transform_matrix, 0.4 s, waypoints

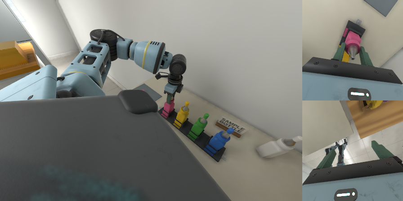R 352 -363 251, 0 -1 -100, 0 -100 1, 110. L 442 356 145, 0 1 -100, 91 42 1, 43. Base. Head 58 47. Camera 133 68 560, 36 59 -73, 85 -52 0
right matrix: 1.000 0.000 0.003 0.352 0.000 -1.000 -0.006 -0.363 0.003 0.006 -1.000 0.251; gripper: 0.110
left matrix: -0.415 0.910 0.002 0.442 0.910 0.415 0.013 0.356 0.011 0.007 -1.000 0.145; gripper: 0.043
base: 0.000 0.000 0.000
head: 1.020 0.812

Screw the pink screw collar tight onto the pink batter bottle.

left matrix: 0.445 0.896 -0.002 0.441 0.896 -0.445 0.007 0.356 0.005 -0.005 -1.000 0.143; gripper: 0.033
